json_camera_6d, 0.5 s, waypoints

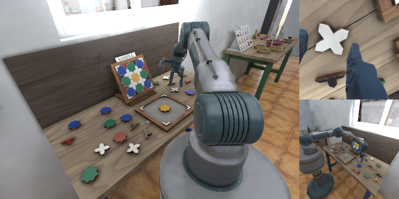R 158 -110 1162, -14 83 55, -99 -14 -5, 62. Base. Camera 611, -4 -83 -55
{"arm": {"position": [0.158, -0.110, 1.162], "rotation": [-0.033, 0.547, -0.836, -0.989, -0.139, -0.051], "gripper": 0.062}, "base": [0.000, 0.000, 0.000]}

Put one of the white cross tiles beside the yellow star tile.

{"arm": {"position": [0.159, -0.083, 1.180], "rotation": [-0.047, 0.549, -0.834, -0.989, -0.145, -0.040], "gripper": 0.062}, "base": [0.000, 0.000, 0.000]}
